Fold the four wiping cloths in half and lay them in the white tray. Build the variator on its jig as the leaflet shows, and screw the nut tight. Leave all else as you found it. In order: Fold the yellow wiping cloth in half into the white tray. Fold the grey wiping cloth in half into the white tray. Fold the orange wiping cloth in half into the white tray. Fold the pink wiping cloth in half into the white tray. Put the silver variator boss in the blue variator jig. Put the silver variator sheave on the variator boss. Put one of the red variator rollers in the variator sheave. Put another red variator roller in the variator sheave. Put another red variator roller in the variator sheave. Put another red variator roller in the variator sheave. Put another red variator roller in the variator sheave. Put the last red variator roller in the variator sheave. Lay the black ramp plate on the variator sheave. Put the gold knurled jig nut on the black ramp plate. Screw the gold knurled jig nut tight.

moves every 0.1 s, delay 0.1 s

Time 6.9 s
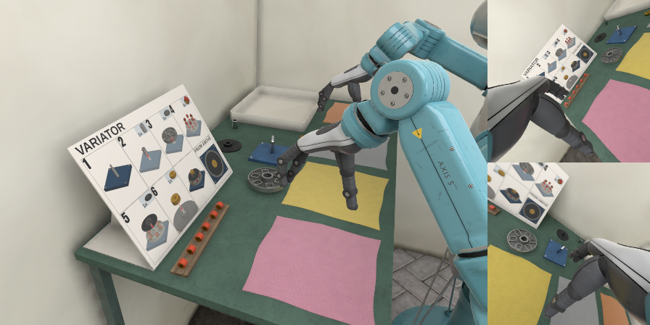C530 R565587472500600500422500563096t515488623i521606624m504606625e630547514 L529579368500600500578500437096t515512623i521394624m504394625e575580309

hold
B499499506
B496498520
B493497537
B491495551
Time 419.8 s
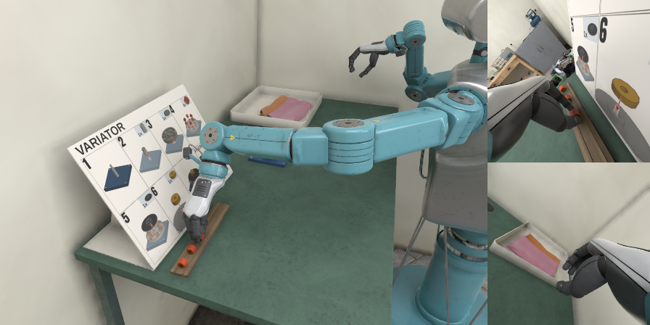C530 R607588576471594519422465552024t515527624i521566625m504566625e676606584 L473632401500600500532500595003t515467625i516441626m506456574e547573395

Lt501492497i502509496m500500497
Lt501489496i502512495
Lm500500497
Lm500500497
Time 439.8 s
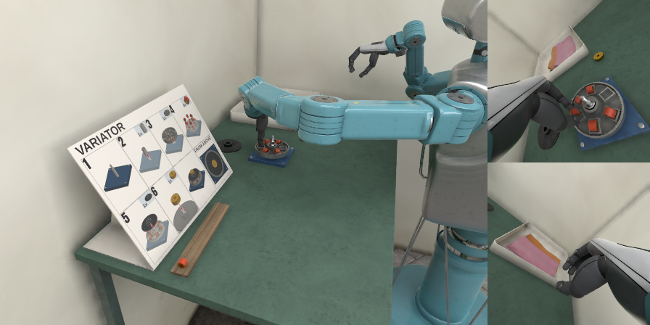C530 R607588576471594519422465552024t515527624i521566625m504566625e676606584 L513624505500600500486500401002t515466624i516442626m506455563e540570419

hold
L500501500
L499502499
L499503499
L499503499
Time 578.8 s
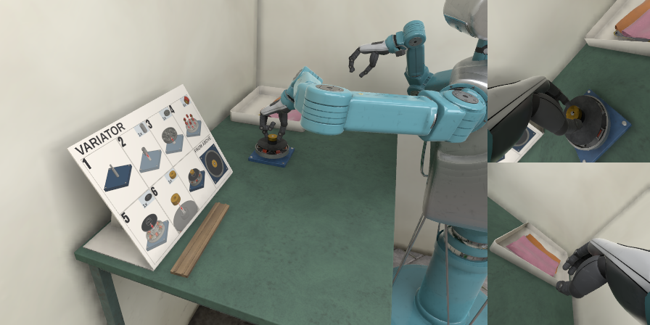C530 R607588576471594519422465552024t515527624i521566625m504566625e678606584 L522620504500600500587499451015t516475625i515433625m506456572e541563419

Lt500486497i501512497m500500497
Li501512497m500500497
Lm500500497
hold
Lm500500497
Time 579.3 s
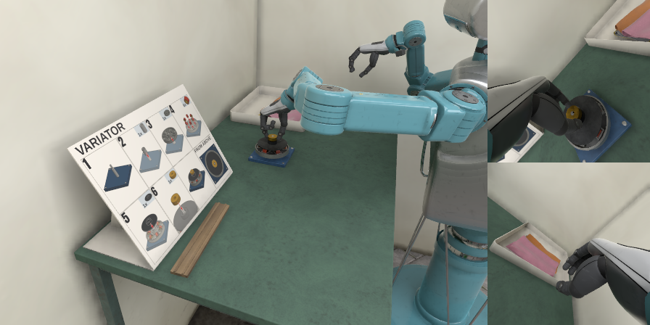C530 R607588576471594519422465552024t515527624i521566625m504566625e678606584 L522620504500600500587499451015t516475625i515433625m507456568e541564419

hold
hold
Lm500500497
hold
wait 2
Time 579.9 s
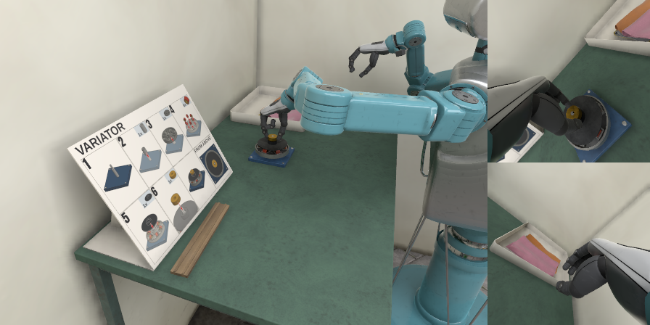C530 R607588576471594519422465552024t515527624i521566625m504566625e678606584 L522620504500600500587499451015t516475625i515433625m507456564e541564419

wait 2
L500500500500502500500
L500500500500506500500
L500500500500510500500
L500500500500511500500
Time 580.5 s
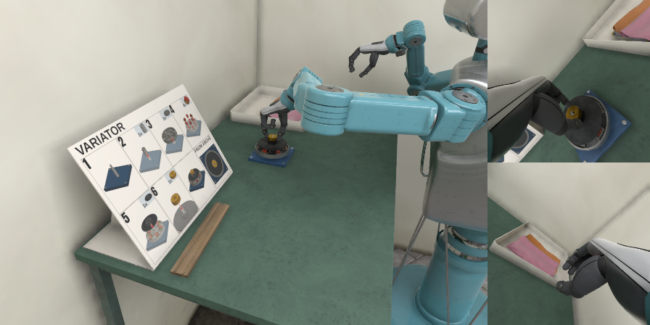C530 R607588576471594519422465552024t515527624i521566625m504566625e678606584 L522620504500600500585499448015t516475625i515433625m507456563e541564418

L500500500500511500500
L500500500500511500500
L500500500500511500500
L499500500500511500500
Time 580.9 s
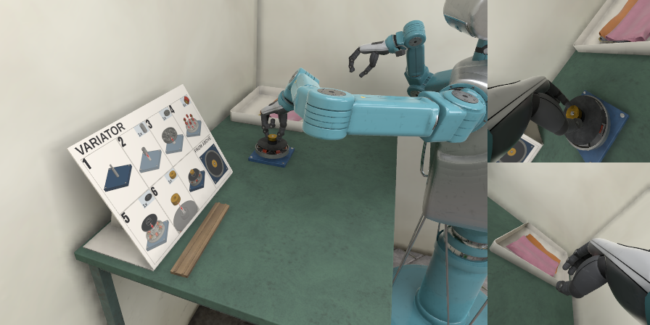C530 R607588576471594519422465552024t515527624i521566625m504566625e678606584 L522620504500600499576499435015t517474625i515433625m507456563e541565415

L499500500500511500500
L500500500500511500500
L500500500500511500500
L500500500501512500500t496488497m500499500
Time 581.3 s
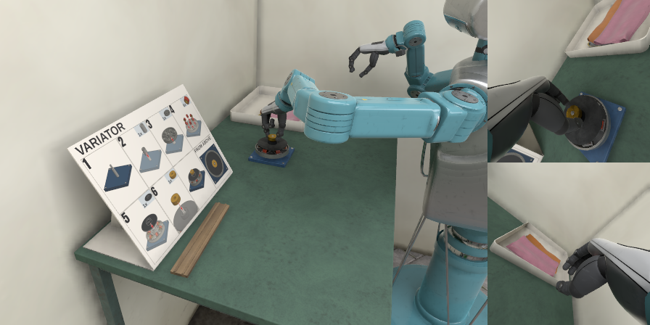C530 R607588576471594519422465552024t515527624i521566625m504566625e678606584 L522620504500600499565499424014t518474625i515433625m507456563e542565412

L500500500501510500500
L499500500500507500500
L500500500500505500500
L500500500500504500500
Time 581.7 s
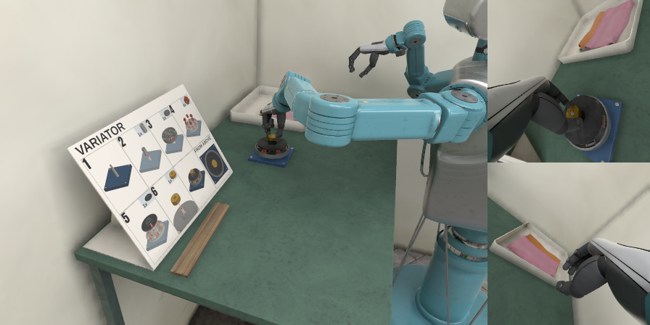C530 R607588576471594519422465552024t515527624i521566625m504566625e678606584 L522620504500600500553500415014t519474625i515433625m507455563e542566411

L500500500500499500500
hold
Lt494488497
hold
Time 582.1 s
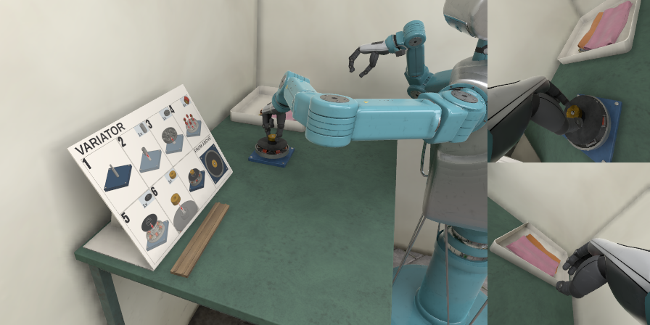C530 R607588576471594519422465552024t515527624i521566625m504566625e678606584 L522620504500600500553500415015t518474625i515433625m507455563e542566411

hold
Lt496491498i502509498
Lt499497499i501503499
Lt500501500i500499500
Lt500501500i500499500
Lt500502500i500498500
Lt500502500i500498500
Lt499503500i500497500
Li500498500
Lt498501500m500501505
Lm500502507
Lt498500500m500502508
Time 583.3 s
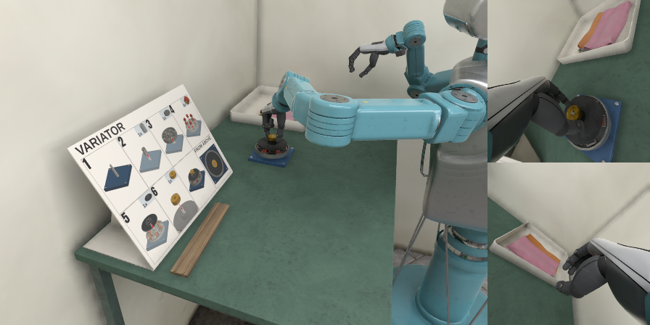C530 R607588576471594519422465552024t515527624i521566625m504566625e678606584 L522620504500600500553500415021t518478625i515429625m507455564e542566411

Lm500500506
hold
hold
Lt499493499i500505500m499500502
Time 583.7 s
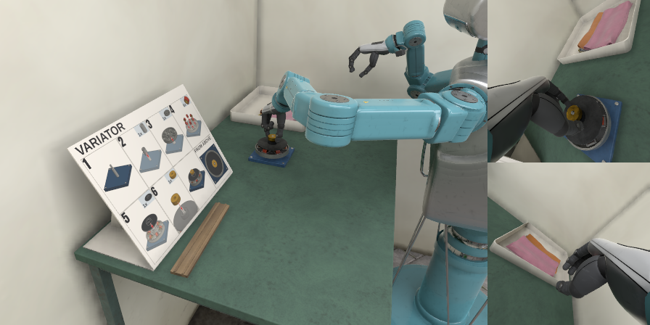C530 R607588576471594519422465552024t515527624i521566625m504566625e678606584 L522620504500600500553500415021t516479625i515428625m507457573e542566411

hold
Li500505500
Lt500499500i500501500
Lt501486496i502514496m500499499
Lt503472491i505527490m500500497
Lt504462484i506536483
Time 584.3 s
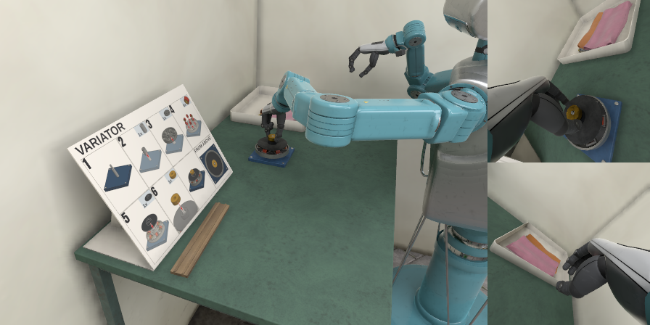C530 R607588576471594519422465552024t515527624i521566625m504566625e678606584 L522620504500600500553500415015t515475624i515432625m506457574e542566411

Lm500500497
Lm501500497
Lt506464485m501500497
Lm500500497
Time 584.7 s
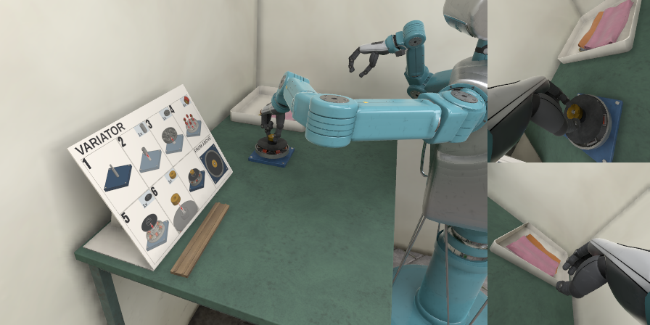C530 R607588576471594519422465552024t515527624i521566625m504566625e678606584 L522620504500600500553500415012t514472624i517434625m506457570e542566410

hold
Lt507464484m500500497
hold
Lm500500497
L501500502500502500500
L501500502500503500500
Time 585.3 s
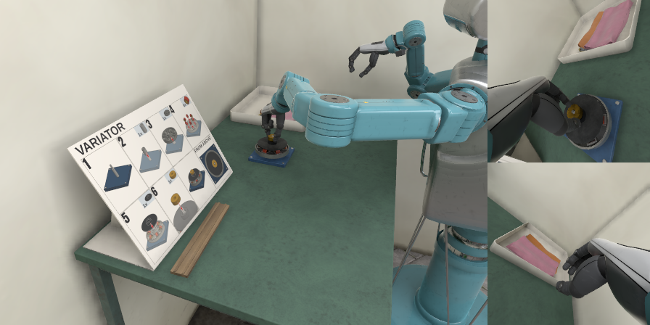C530 R607588576471594519422465552024t515527624i521566625m504566625e678606584 L522620503500600500553500415012t514472624i517434625m507457565e542566410

L502499502500504500500m500499499
L502499502500504500500
L502500502501504499500
L502500501501505499500
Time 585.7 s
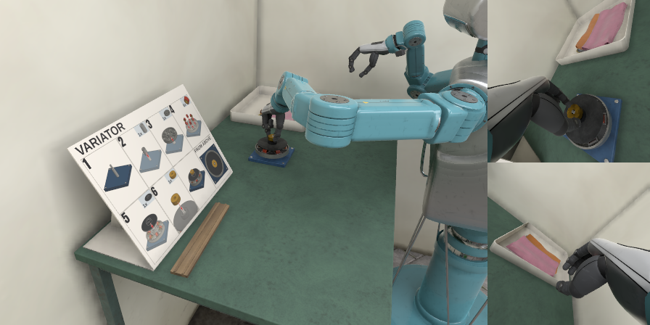C530 R607588576471594519422465552024t515527624i521566625m504566625e678606584 L522620503499600499549500413012t515472624i516434625m506456563e542566410

L502500501500505500500
L502500502500505500500
L502499502500505500500
L502499502500505500500
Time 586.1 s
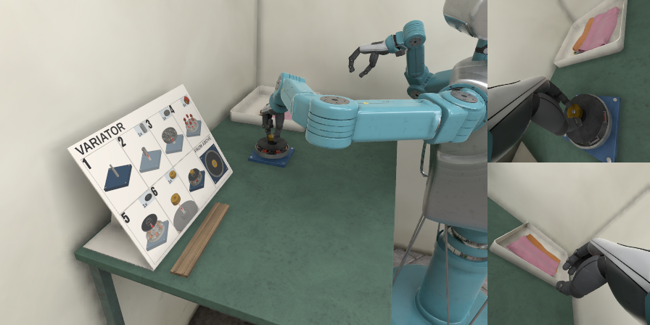C530 R607588576471594519422465552024t515527624i521566625m504566625e678606584 L522620503499600499544500410012t516472624i516434625m506456563e542567410

L502500502500504499500
L503500502501504499500
L503500502501505500500
L503499502500505500500
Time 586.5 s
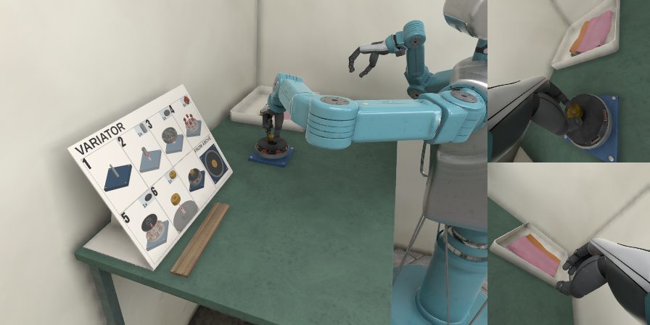C530 R607588576471594519422465552024t515527624i521566625m504566625e678606584 L521620503500600500539500408012t518472624i516434625m506456563e542567410

L503499502500505500500
L503500502500505499500
L503500502500505499500
L503500502500505500500
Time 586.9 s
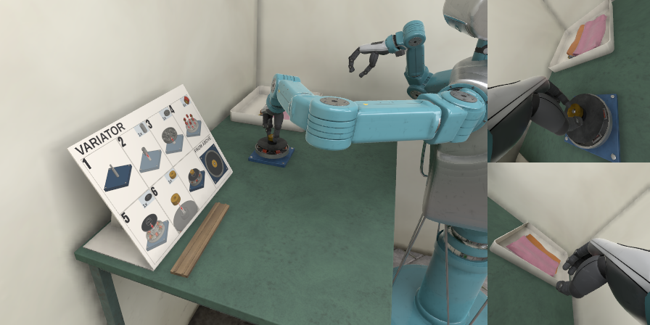C530 R607588576471594519422465552024t515527624i521566625m504566625e678606584 L521620503499600500533500406012t519472624i516434625m506456563e542567410

L503499502500505500500
L504499502501505500500
L504500502501505500500t499465484m500499499
L504500502500504499500
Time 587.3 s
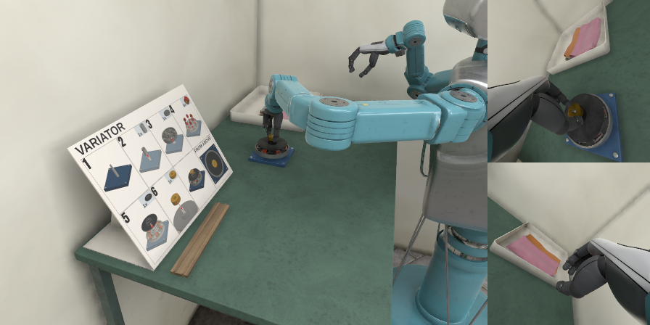C530 R607588576471594519422465552024t515527624i521566625m504566625e678606584 L521620503499600500528500404012t520472624i515434625m506456563e542567410

L504499502500503499500
hold
L504500502500502500500
L504500502500503500500
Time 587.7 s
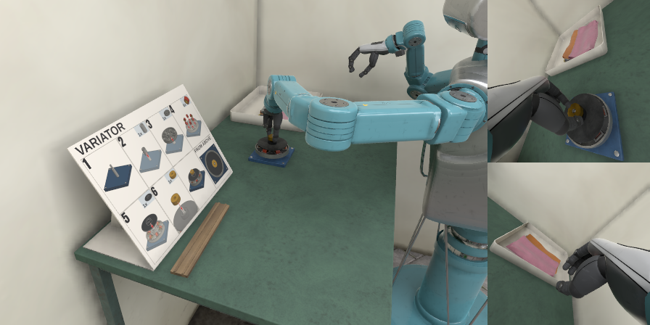C530 R607588576471594519422465552024t515527624i521566625m504566625e678606584 L521620503499600500525500403012t520472624i515434625m506455562e542568410

Lt497465485
L504499502500503499500
hold
hold
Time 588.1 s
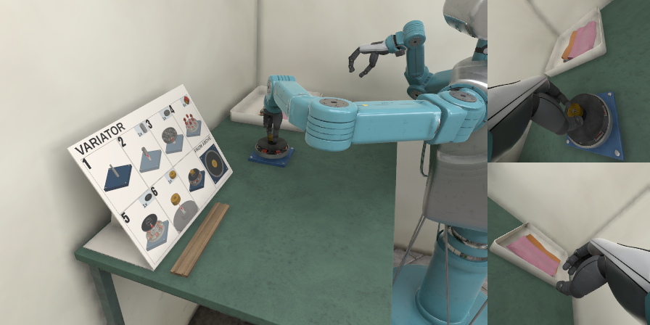C530 R607588576471594519422465552024t515527624i521566625m504566625e678606584 L521620503499600499523500403012t520472624i515434625m506455562e542568410

L504500502501503500500
hold
L504499502500503499500
hold
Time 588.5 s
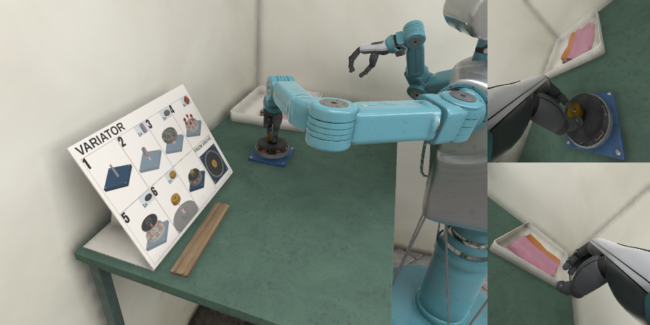C530 R607588576471594519422465552024t515527624i521566625m504566625e678606584 L521620503499600500521500402013t519472624i515434625m506455562e542568410

L504500502500503499500
Lt497465485i506535484
L504499502500503500500
hold
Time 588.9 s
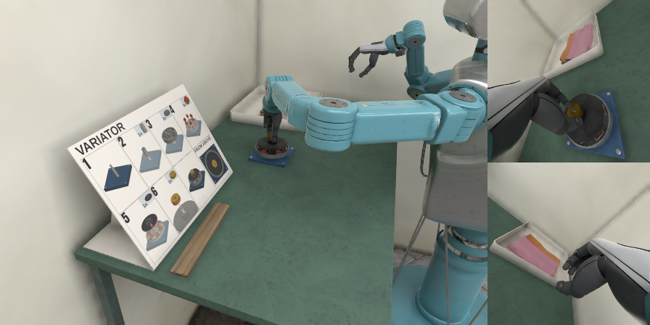C530 R607588576471594519422465552024t515527624i521566625m504566625e678606584 L521620504500600500519500402013t519472624i515434625m506455562e542568410

L504499502500503500500
hold
L503500502500503499500
hold
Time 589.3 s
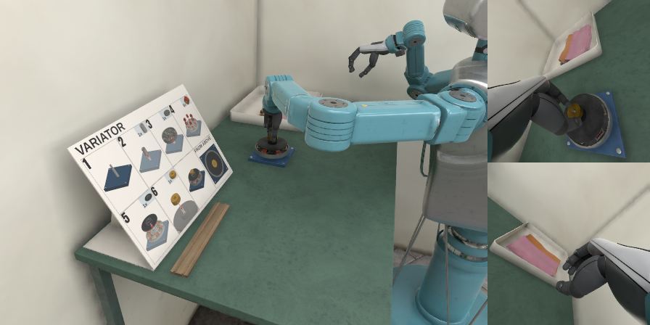C530 R607588576471594519422465552024t515527624i521566625m504566625e678606584 L521620504499600499517500401012t517472624i515433625m506455562e542568410

L504499501500503500500
hold
L504500502500503499500
L504500502500505499500i507536483
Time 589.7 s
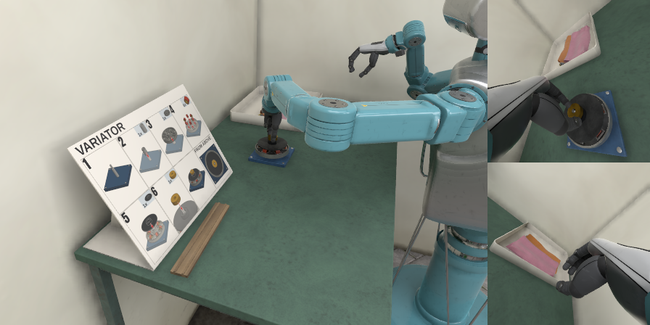C530 R607588576471594519422465552024t515527624i521566625m504566625e678606584 L521620504499600499515500401012t517472624i515433625m506455562e542568410

hold
L504499501500504500500
hold
L504500501500503499500
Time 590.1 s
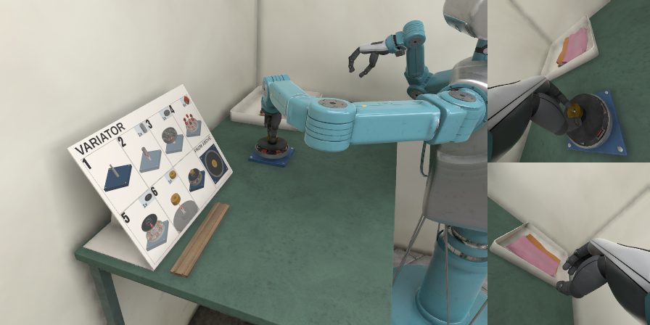C530 R607588576471594519422465552024t515527624i521566625m504566625e678606584 L521620504499600500511500401012t516472624i515433625m506455562e542568411

L504500501500503499500t498466485
hold
L504499501500503500500
hold
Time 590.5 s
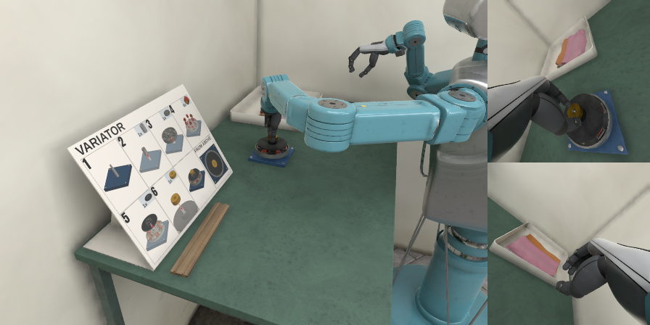C530 R607588576471594519422465552024t515527624i521566625m504566625e678606584 L521620504499600500509500400012t516472624i515433625m506455562e542569411

L503500501500503499500
L503500501500503499500
L504499501500503500500
L504499501500503500500
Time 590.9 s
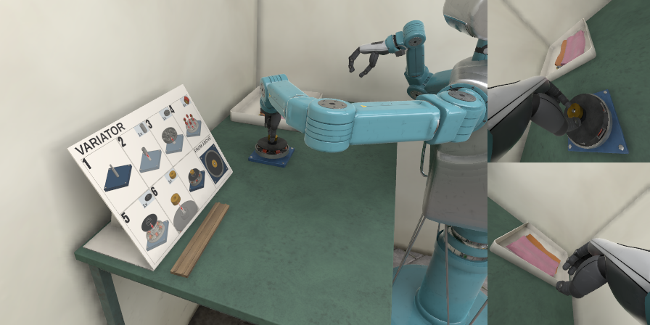C530 R607588576471594519422465552024t515527624i521566625m504566625e678606584 L521620504499600500507500400012t515472624i515433625m506455562e542569411

L504499501500504499500
L505500501499505499500
L507500499499505499500t513477490i506531485
L507500496499505499500t509491497i506531484
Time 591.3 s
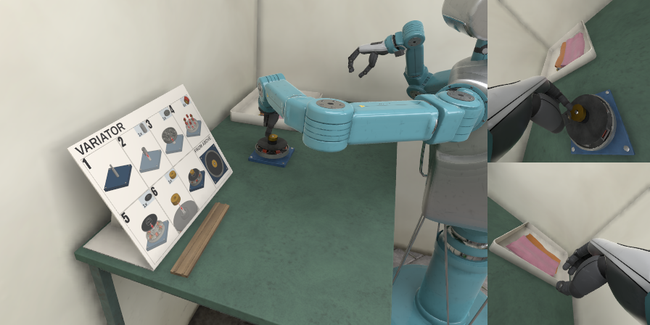C530 R607588576471594519422466552024t515527624i521566625m504566625e678606584 L520620505499600501503501400000t509446614i516441623m506455562e541569412

L507500495499505499500
L507501495499505499500t508492497i506532484
L507501495499504499500t508490496i507533483
hold
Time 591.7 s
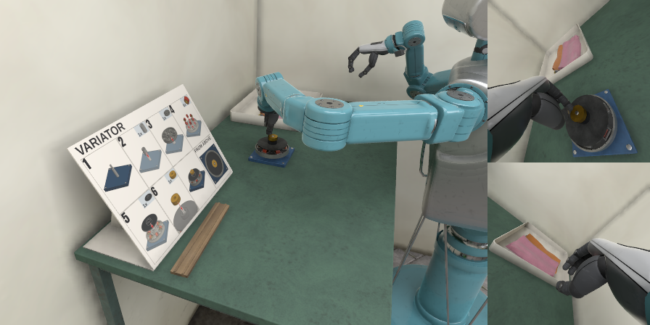C530 R607588576471594519422465552024t515527624i521566625m504566625e678606584 L520619505498600501498501400000t510445614i516441624m506455562e541569413

Lt508489495i507534482
hold
L507502494i507534481
Lt508489494i500501498
Li499491500
hold
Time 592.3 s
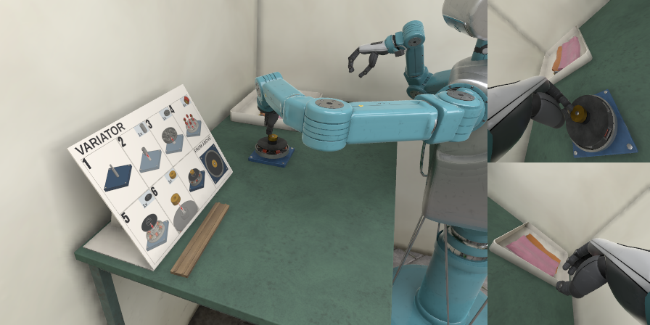C530 R607588576471594519422466552024t515527624i521566625m504566625e678606584 L520619505498600501497501400000t510444615i516440625m506454562e541569413

Li499491499
Li499491498
Li499494499
Li500498500
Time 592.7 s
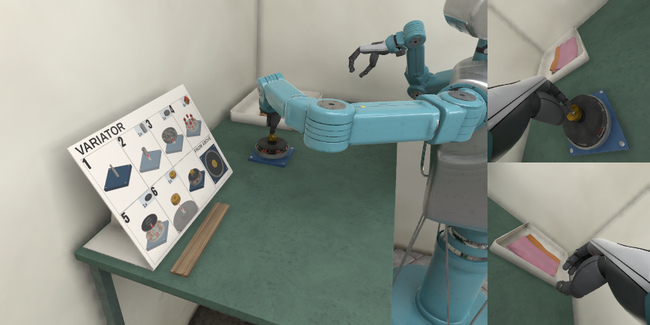C530 R607588576471594519422465552024t515527624i521566625m504566625e678606584 L522620504499600500496500400000t517437612i514427624m506454562e542570412

Li500502501
hold
hold
Re492503503 L501496500e498505500
L500493500i502500500e498502501
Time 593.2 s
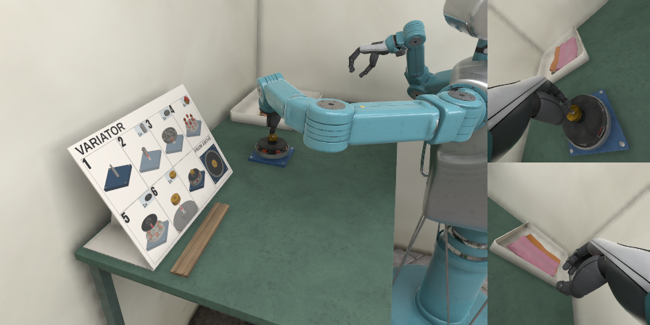C530 R607588576471594519422465552024t515527624i521566625m504566625e678606584 L522620504500600500496500400000t517437611i514426625m506454562e541570412

L499492500500498500500t501497498i504500501e499501500
L500491500500496500500i505500501e501496498
L501495500500492500500i505500500
L500496501500488500500i503500500
